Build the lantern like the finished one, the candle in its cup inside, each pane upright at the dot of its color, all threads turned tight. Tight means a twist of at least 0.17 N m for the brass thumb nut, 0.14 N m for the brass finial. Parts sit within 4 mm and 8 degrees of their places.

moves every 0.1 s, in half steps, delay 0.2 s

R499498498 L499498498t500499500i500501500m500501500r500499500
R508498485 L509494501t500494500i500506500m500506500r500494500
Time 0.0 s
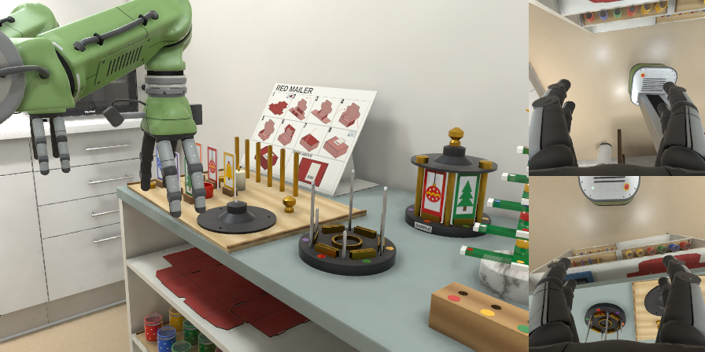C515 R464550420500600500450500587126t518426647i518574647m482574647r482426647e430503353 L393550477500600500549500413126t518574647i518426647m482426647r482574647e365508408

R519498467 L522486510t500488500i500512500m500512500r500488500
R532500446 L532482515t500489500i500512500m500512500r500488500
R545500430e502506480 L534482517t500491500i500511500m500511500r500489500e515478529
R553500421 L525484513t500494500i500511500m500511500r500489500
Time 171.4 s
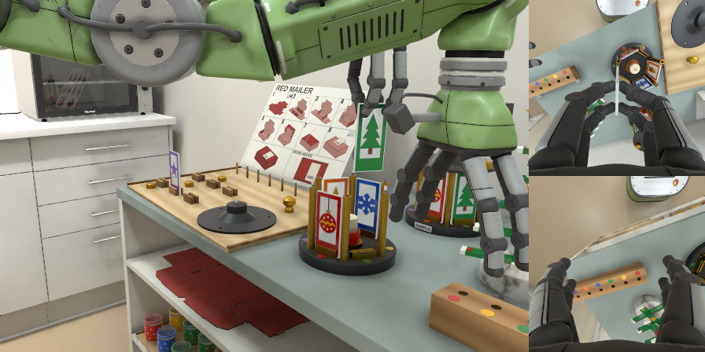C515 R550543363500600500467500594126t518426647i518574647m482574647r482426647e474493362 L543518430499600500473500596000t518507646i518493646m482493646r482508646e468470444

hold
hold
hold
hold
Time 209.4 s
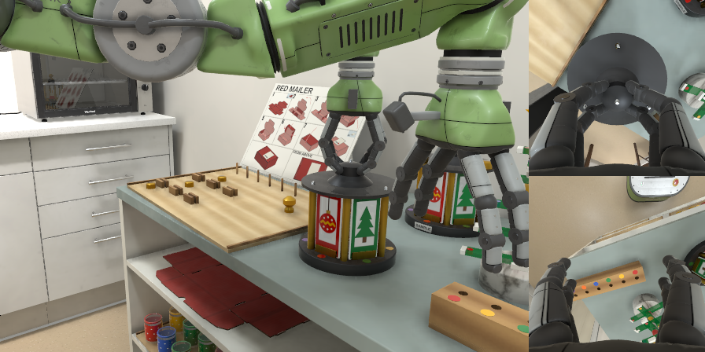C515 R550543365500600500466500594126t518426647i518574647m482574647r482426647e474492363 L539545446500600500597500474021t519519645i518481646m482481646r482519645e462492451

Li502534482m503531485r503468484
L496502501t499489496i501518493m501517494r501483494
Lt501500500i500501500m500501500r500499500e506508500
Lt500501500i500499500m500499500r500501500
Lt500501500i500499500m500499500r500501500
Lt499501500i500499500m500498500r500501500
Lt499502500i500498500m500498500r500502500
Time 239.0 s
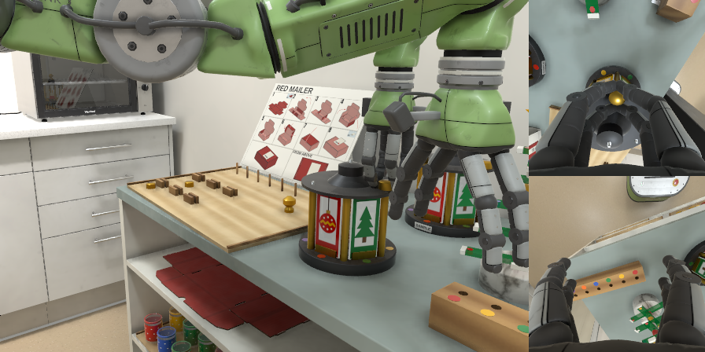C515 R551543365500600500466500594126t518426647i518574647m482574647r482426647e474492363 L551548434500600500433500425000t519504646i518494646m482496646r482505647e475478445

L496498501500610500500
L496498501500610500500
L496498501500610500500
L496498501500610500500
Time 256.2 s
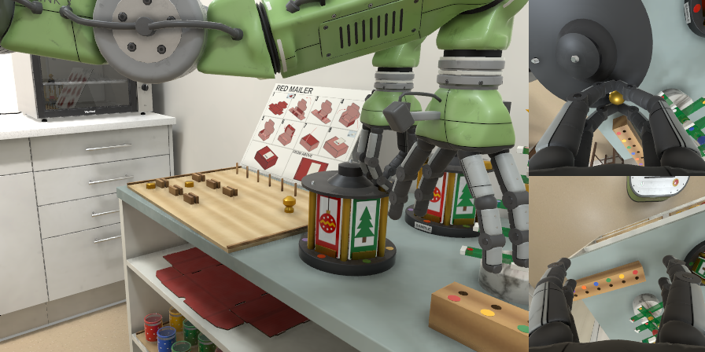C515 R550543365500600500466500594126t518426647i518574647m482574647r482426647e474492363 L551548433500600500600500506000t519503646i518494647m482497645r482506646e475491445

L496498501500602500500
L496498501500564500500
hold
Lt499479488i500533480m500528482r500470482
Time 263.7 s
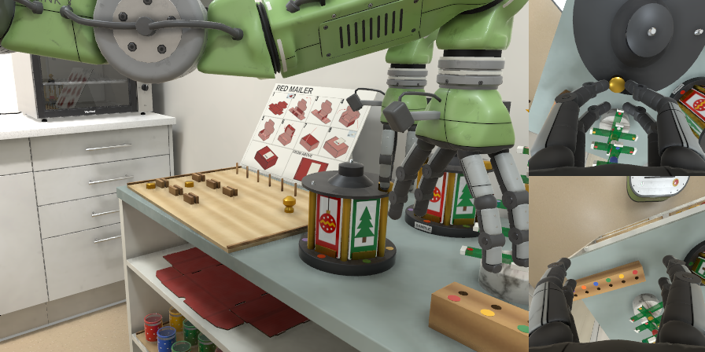C515 R550543365500600500466500594126t518426647i518574647m482574647r482426647e474492363 L555547432500600500534500594021t519518648i518481647m482483647r482517646e479482444

Lm500505500r500496501
Lm500506500r500495500
Lm500506500r500494500
Lr500494500
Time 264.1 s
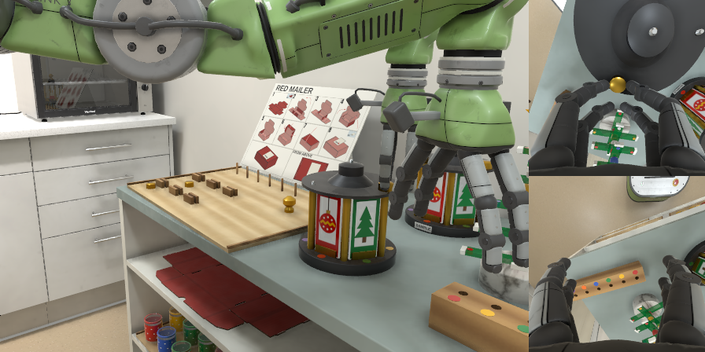C515 R550543365500600500466500594126t518426647i518574647m482574647r482426647e474492363 L555547432499600500534500594023t519520647i518481647m482490647r482512647e479482444

Lt500495498i500509497m500507496r500492496
Lt500484494i500524490m500521488r500479488
Lt500474488i500536480m500533476r500467477
Lt500475488i500535480m500533477r500467478
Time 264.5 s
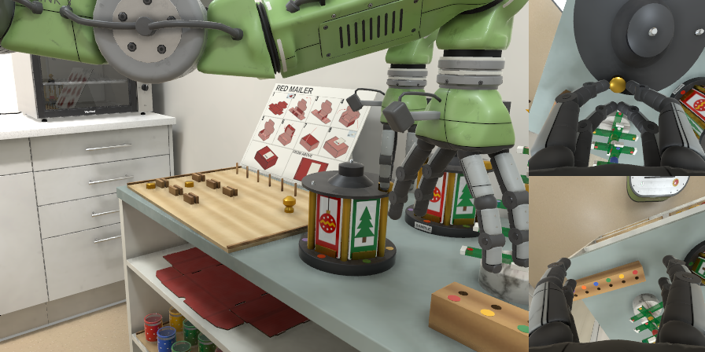C515 R550543365500600500466500594126t518426647i518574647m482574647r482426647e474492363 L555547432500600500534500594022t519520647i518482647m482494647r482508648e479482444

Lt500484492i500527485m500528481r500472482
Lt500483492i500528484m500529481r500471481
Lt500482491i500529483m500530480r500470480
Li500530482m500531478r500469479
L497506503t500481490i500531481m500532477r500468478
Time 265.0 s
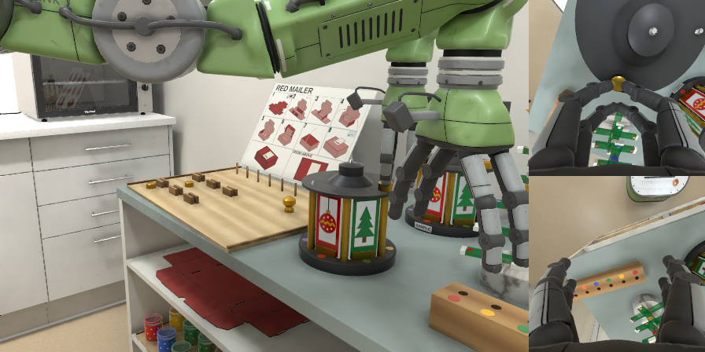C515 R550543365500600500466500594126t518426647i518574647m482574647r482426647e474492363 L556546431500600500534500594009t519513644i518487645m482496645r482506645e479482444

L495510506t500480489i500532480m500533476r500467477
L495512504500508500500t499479489i500533480m500534476r500466476
L494514502500522500500
L494514500500534500500
L494514500500538500500
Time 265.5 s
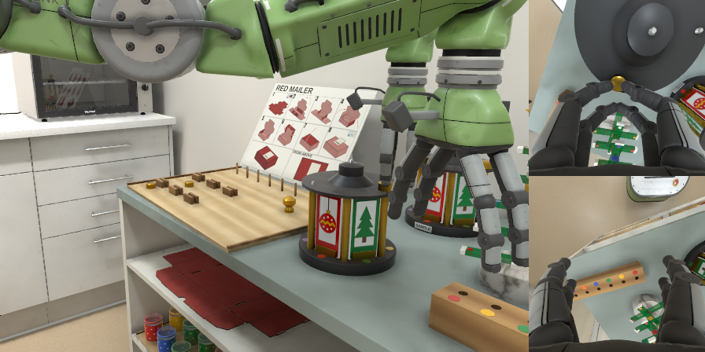C515 R550543365500600500466500594126t518426647i518574647m482574647r482426647e474492363 L555546431500600500536500593010t519513644i518487645m482496645r482506645e479482444

L494512500500538500500
L494512500500538500500
L494512500500538500500
L492512500500538500500
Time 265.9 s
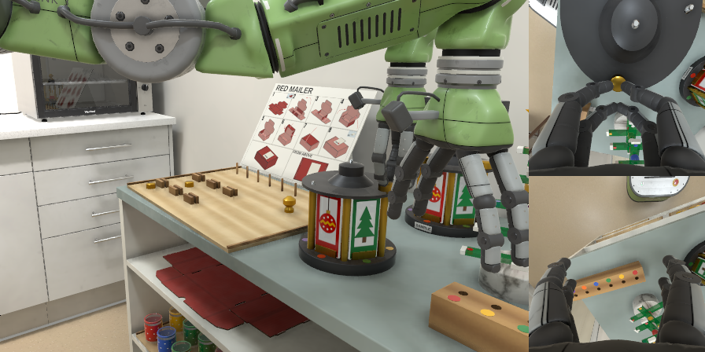C515 R550543365500600500466500594126t518426647i518574647m482574647r482426647e474492363 L555546431500600500556500583010t519512644i518487645m482496645r482506645e479483443

L492512500500538500500
L492512500500538500500
L492512500497540499500
L492512500497540499500
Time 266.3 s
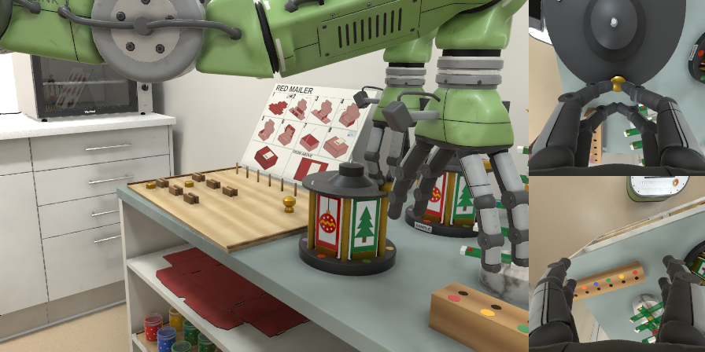C515 R550543365500600500466500594126t518426647i518574647m482574647r482426647e474492363 L554546430499600501579500562010t518512644i518487645m482496645r482506645e478484443

L490512501500538500500
L490512501500538500500
L492512500498538501500
L490512501498538501500
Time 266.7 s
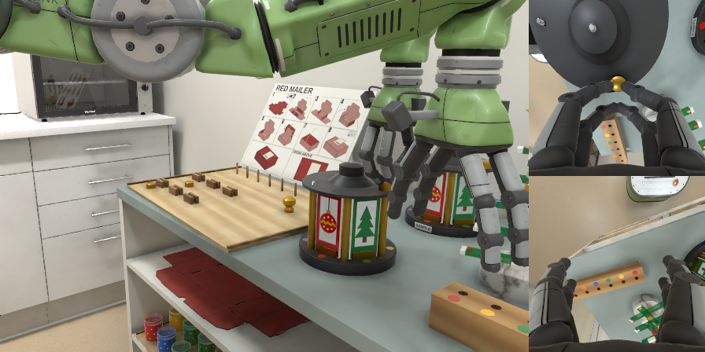C515 R550543365500600500466500594126t518426647i518574647m482574647r482426647e474492363 L553546429500600501593500537009t519513644i518487645m482496645r482506645e477486443

L490512501498540501500
L490512501500540500500
L492512500500530500500
L494512502
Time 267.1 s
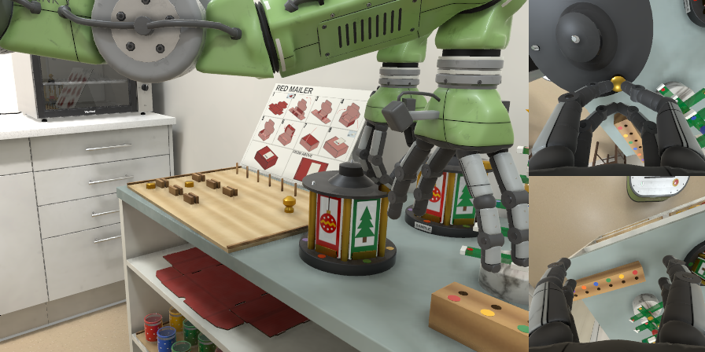C515 R550543365500600500466500594126t518426647i518574647m482574647r482426647e474492363 L552546429500600500599500510009t519512644i518487645m482496645r482506645e476488443

L496512501498506501500
hold
hold
L496490501t499482490i500531482m500530479r500470479
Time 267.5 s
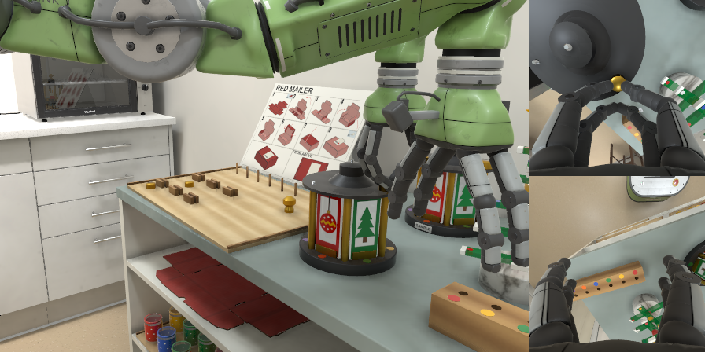C515 R550543365500600500466500594126t518426647i518574647m482574647r482426647e474492363 L551547429500600501600500497009t519512644i518487645m482496645r482506645e475489443

L495464504t499492496i500516492m500513491r500486491
L492428509t500504501i500497500m500491500r500508500
L483410518500500500500t500515505i500483505m500483501r500516501e499478509
L457440543501498502500m500484502r500515502
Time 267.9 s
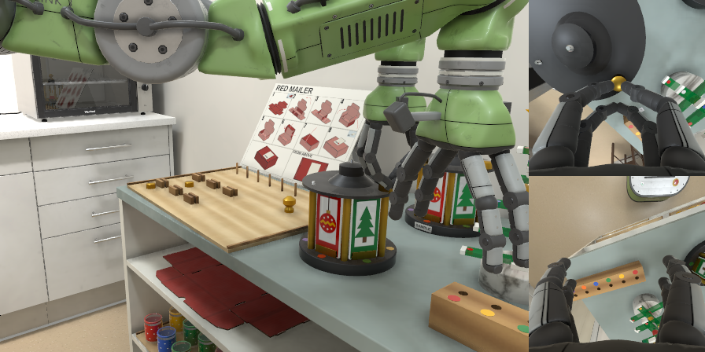C515 R551543365500600500466500594126t518426647i518574647m482574647r482426647e474493363 L551546429499600501600501497009t518513644i518488645m482496645r482506645e475488443

L439474567500494500500
L433504581498488501500
L432518586499484503500
L430524586501480504500i500499500
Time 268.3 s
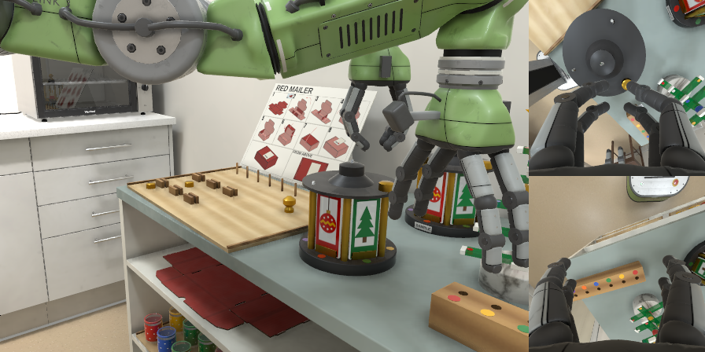C515 R550543365500600500466500594126t518426647i518574647m482574647r482426647e474493363 L544531437501600500600499499025t518521646i518480646m482481646r482520646e469488447

L429524583501474502500e435518533
L429524581501472502500
L427522583501472502500
L428524585501472502500
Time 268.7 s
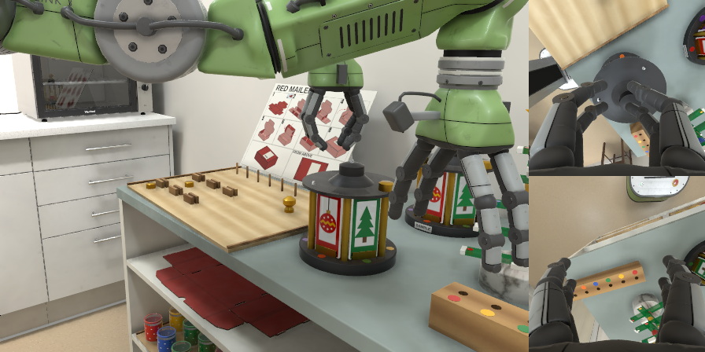C515 R551543365500600500466500594126t518426647i518574647m482574647r482426647e474492363 L529536455500600500599500514027t518522647i518479647m482479646r482521646e455494455

L430522584501470502500
L431524582501470502500
L431522582503472501500
L431522582503472501500
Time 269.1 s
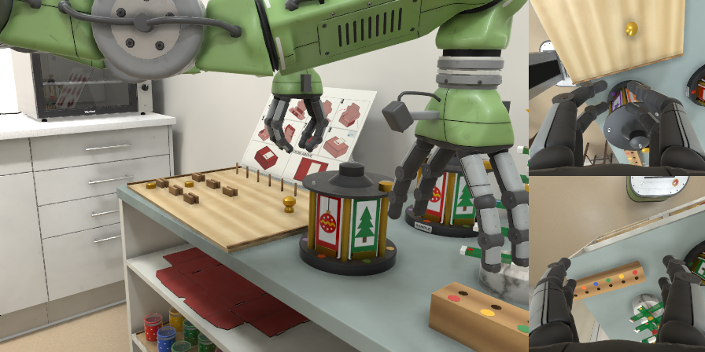C515 R550543365500600500466500594126t518426647i518574647m482574647r482426647e474492363 L516540471500600499595500532027t518522647i518479647m482479646r482521646e441499461

L431522582500472500500
L431522582500472500500
L431522582503472501500
L431522582503472501500
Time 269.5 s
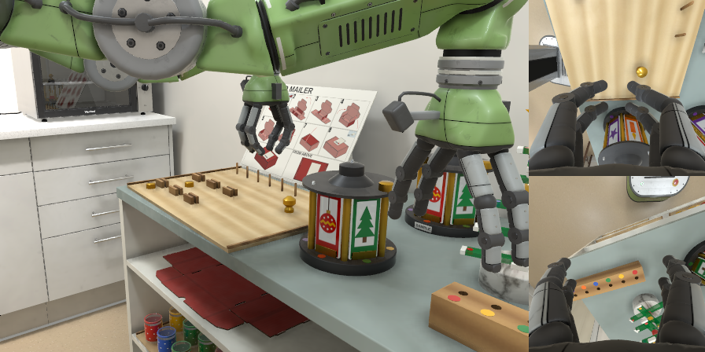C515 R550543365500600500466500594126t518426647i518574647m482574647r482426647e474492363 L501545489500600500585500552027t518522647i518479647m482479646r482521646e430503463

L432522579501472502500e483520512
L431522580501472502500
L431522582503472501500
L433520581502472499500
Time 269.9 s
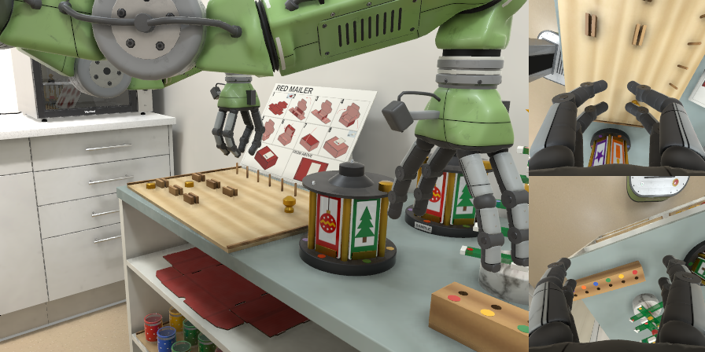C515 R550543365500600500466500594126t518426647i518574647m482574647r482426647e474492363 L485551510500600499570500571027t518522647i518479647m482479646r482521646e424506465

L431522582502472499500
L431522582503474501500
L433520581503478501500
L434520579501484502500
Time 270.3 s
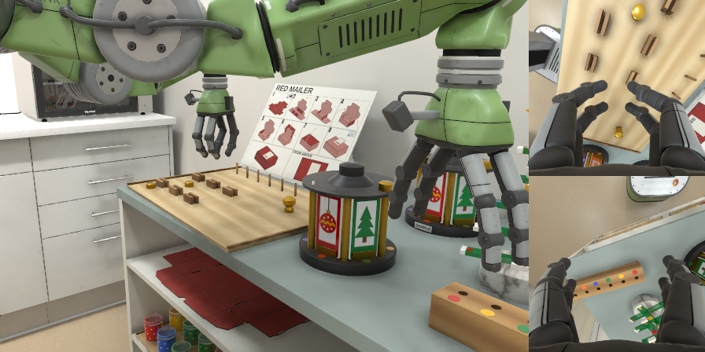C515 R550543365500600500466500594126t518426647i518574647m482574647r482426647e474492363 L472555525501600499556500583027t518522647i518479647m482479646r482521646e422509469

L436524576501488502500
L447534565502494499500
L460546548
L480550523
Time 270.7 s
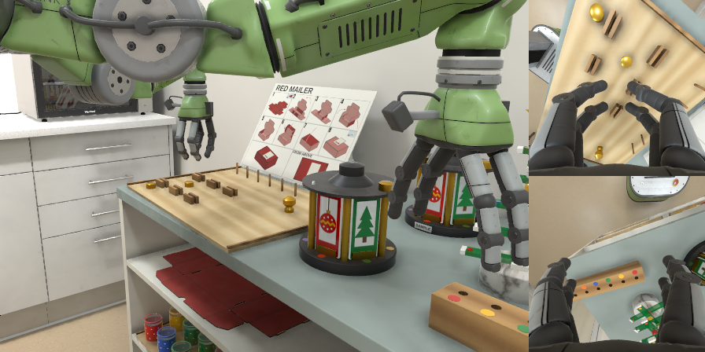C515 R550543365500600500466500594126t518426647i518574647m482574647r482426647e474492363 L456561545500600499542501591027t518522647i518479647m482479646r482521646e422510478

L495542506503500501500
L499524498
hold
hold
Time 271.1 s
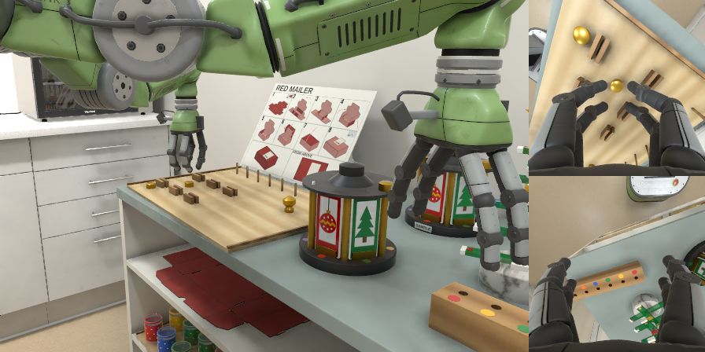C515 R550543365500600500466500594126t518426647i518574647m482574647r482426647e474492363 L450571552500600499541501591027t518522647i518479647m482479646r482521646e421513481

hold
hold
hold
L501500497
hold
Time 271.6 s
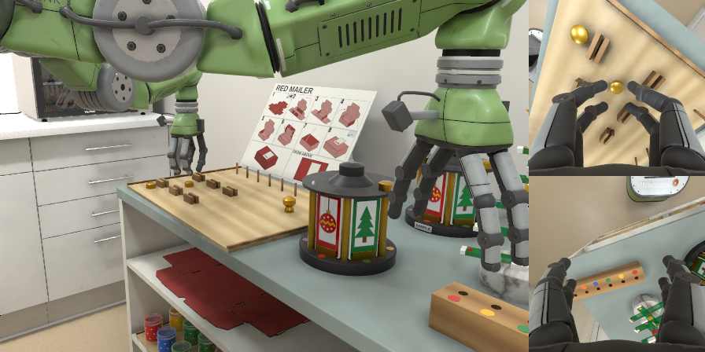C515 R550543365500600500466500594126t518426647i518574647m482574647r482426647e474492363 L450572552500600500541500591027t518522647i518479647m482479646r482521646e421514481

L501500497
hold
hold
hold
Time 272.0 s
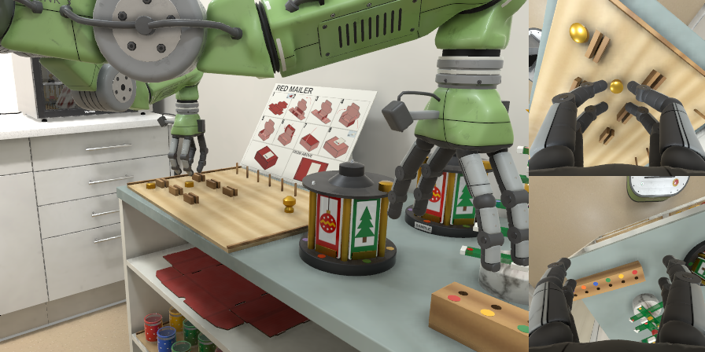C515 R550543365500600500466500594126t518426647i518574647m482574647r482426647e474492363 L451572551500600500541500591027t518522647i518479647m482479646r482521646e421514481

L497506499t500495500i500504500m500504500r500496500
L497516499t500493498i500510497m500510497r500490497
L497524499t500498500i500502500m500502500r500498500
L497528499t500497499i500505499m500504499r500495499
L499528498t500489496i500515494m500514494r500486494
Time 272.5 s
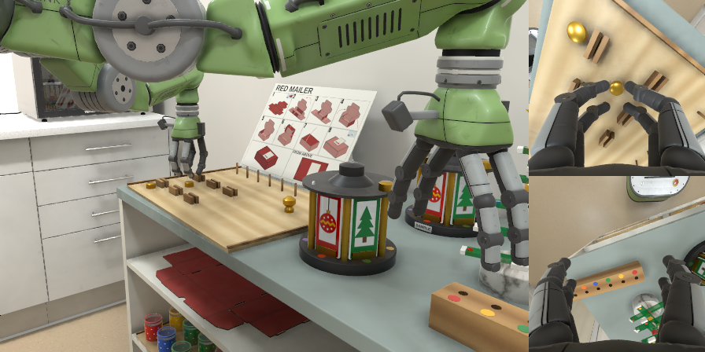C515 R550543365500600500466500594126t518426647i518574647m482574647r482426647e474492363 L451575551500600499541501591017t518517646i518484645m482484645r482516645e421514480

L499522498t500499500i500502500m500502500r500498500
L497512499t500494498i500510497m500510497r500490497
L497502499t500507503i500490504m500491504r500509504
Li500492503
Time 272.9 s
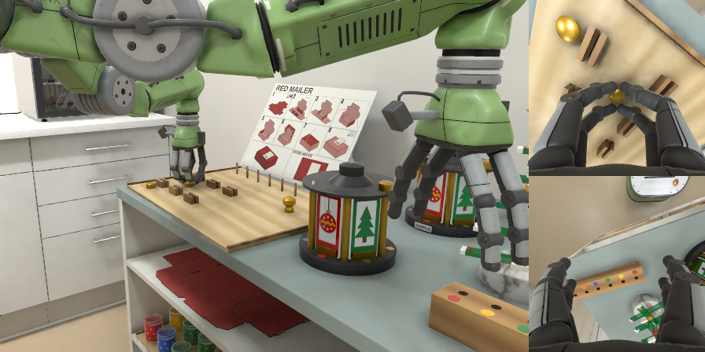C515 R550543365500600500466500594126t518426647i518574647m482574647r482426647e474492363 L451580551500600499541501591005t518512644i518491643m482491643r482509643e421516480

hold
Lt500499501i500501501m500500501r500499501
L499500498t500495500i500504500m500504500
Li500505500r500495500
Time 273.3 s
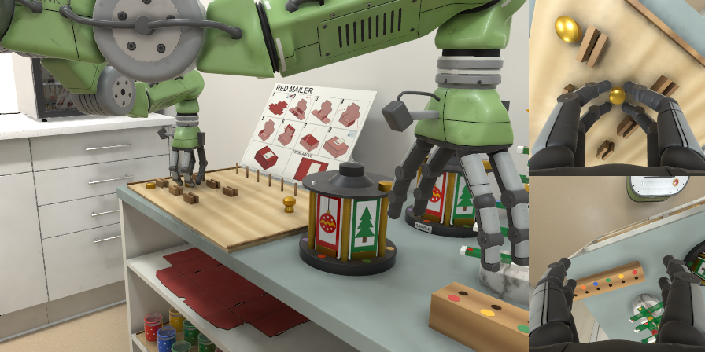C515 R550543365500600500466500594126t518426647i518574647m482574647r482426647e474492363 L450580551500600500541500591017t518517646i518484647m482484646r482516646e421516480

Lt500495500i500505500m500504500r500495500
Lt500495500i500505500m500504500r500495500
Lt500495500i500505500m500504500r500495500
Lt500495500i500505500m500504500r500495500
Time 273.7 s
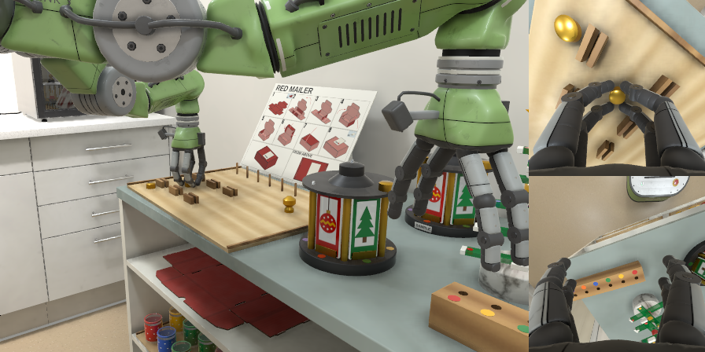C515 R550543365500600500466500594126t518426647i518574647m482574647r482426647e474492363 L451581551500600500541500591006t518511647i518489647m482489646r482510647e421516480

Lt500496500i500504500m500504500r500496500
Lt500498500i500501500m500502500r500499500
Lt500489495i500517492m500515493r500484492
Lt500479488i500531482m500529483r500470482
Lt500472482i500539471m500537473r500462472
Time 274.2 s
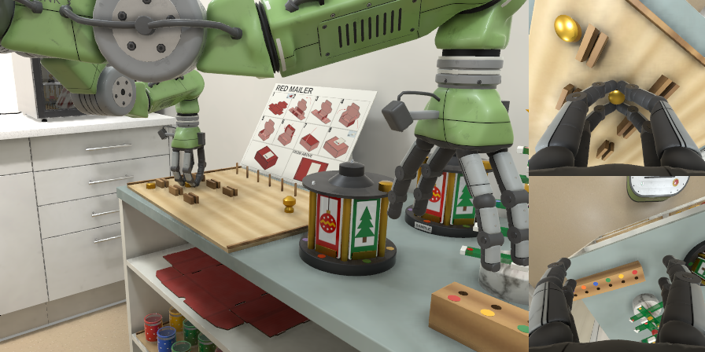C515 R550543365500600500466500594126t518426647i518574647m482574647r482426647e474492363 L451581551500600500541500591000t518507647i518493647m482492647r482507647e421516480

L499494498i500538472m500536474
L501472497
L507450496t500474483r500464474
L529442487500496500500
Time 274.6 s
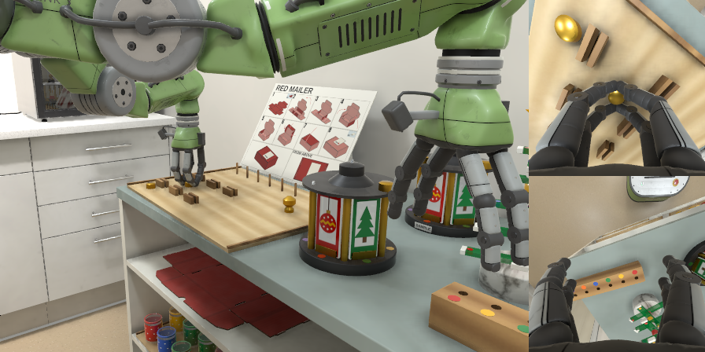C515 R550543365500600500466500594126t518426647i518574647m482574647r482426647e474492363 L451580551500600500541501591000t518504646i518495646m482495646r482504646e421516480

L556442477500488500500
L575448464500474500500
L585456457500458500500
L587460448500440500500
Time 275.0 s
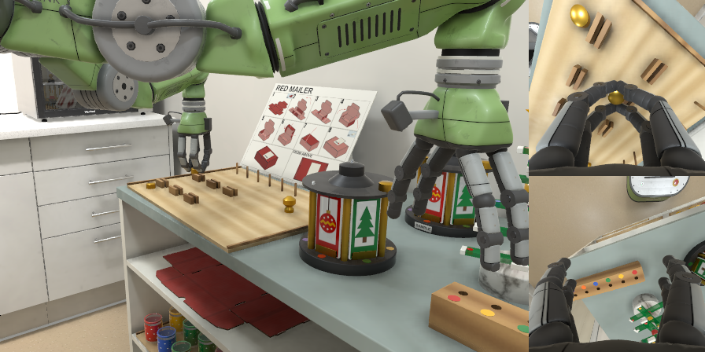C515 R550543365500600500466500594126t518426647i518574647m482574647r482426647e474492363 L457569549500600500537500593000t518504646i518495646m482494646r482504646e423512480

L585458444499424498500
L582458439499414498500
L576460435497410499500
L573458431497408499500
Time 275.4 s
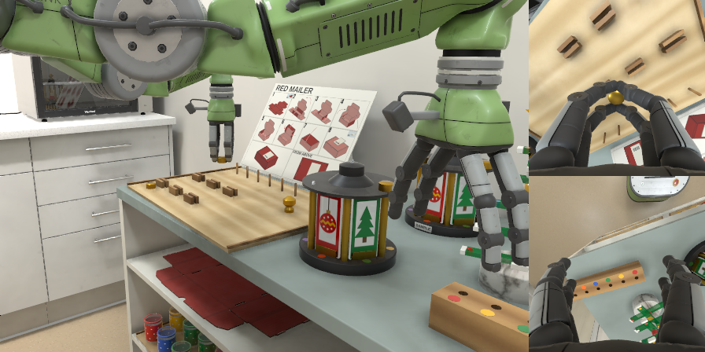C515 R550543365500600500466500594126t518426647i518574647m482574647r482426647e474492363 L476560538500600501495499600000t518504646i518495646m482494646r482504646e428507478

L572458428500404500500
L567460425500406500500
L564460422499406498500
L558458417499406498500e524466482
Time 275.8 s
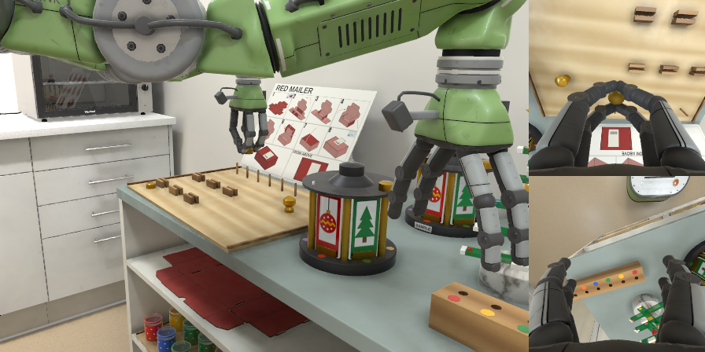C515 R550543365500600500466500594126t518426647i518574647m482574647r482426647e474492363 L493551523499600501433499574000t518504646i518495646m482494646r482504646e434498474

L555458414499406498500e526476482
L550458411499406498500
L545460409497406499500e525484480
L539458409497406499500e525494480
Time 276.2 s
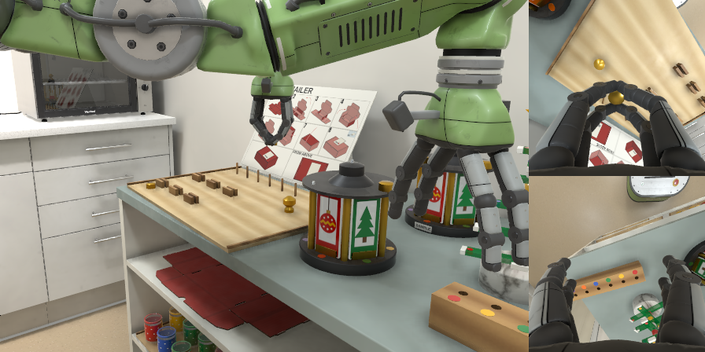C515 R550543365500600500466500594126t518426647i518574647m482574647r482426647e474492363 L507542505499600501401499513000t518504646i518495646m482494646r482504646e439491470

L536458407498406501500e524490476
L531458405500406500500e523486474
L524460402500406500500e518484471
L520458402499408498500e516480472
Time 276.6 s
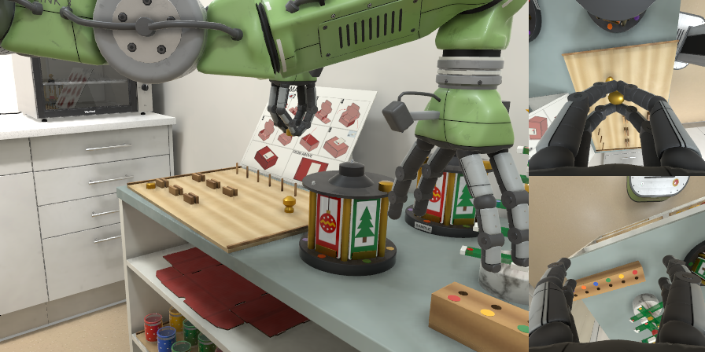C515 R550543365500600500466500594126t518426647i518574647m482574647r482426647e474492363 L516533485499600500416500446000t518504646i518495646m482494646r482504646e444488465

Re502500499 L515458399497414499500e516480470
L509460399497430499500
L505460400500444500500e513476467
L499470410500464500500e511484469
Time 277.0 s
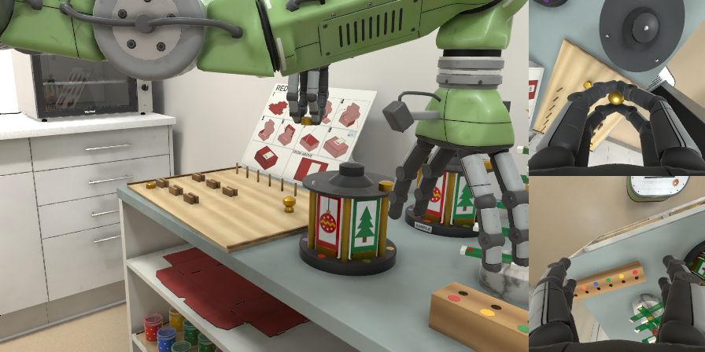C515 R550543365500600500466500594126t518426647i518574647m482574647r482426647e474492363 L521525463500600500468500405000t518504646i518495646m482494646r482504646e447484458

L498486425498480501500
L497512455498490501500
L496536480
L494540495
